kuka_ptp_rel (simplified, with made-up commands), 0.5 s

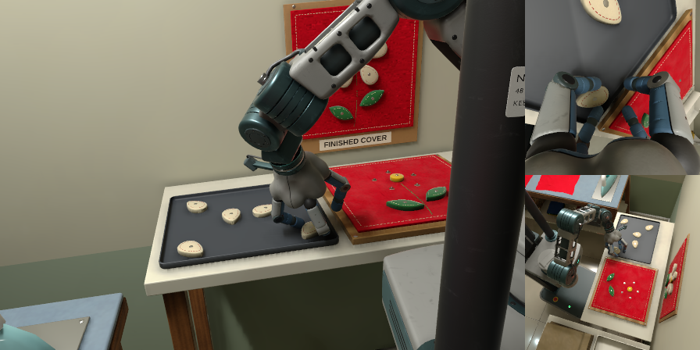R joints 16 -108 37 102 44 52 138, 373 270 21, 44 -29 -85, 11 -92 37, 58, tips 0 -38 157, 39 0 157, 0 38 157, -38 0 157. Torso joints 537. Camera -361 307 409, 92 8 -38, 5 -100 -8

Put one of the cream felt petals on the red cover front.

PTP_REL {A1 -0.67, A2 0.71, A3 -3.96, A4 0.69, A5 2.97, A6 2.50, A7 -3.39}
GRIP(55.2)
SET_thumb({thumb_x 0.0, thumb_y 2.1, thumb_z 0.2})
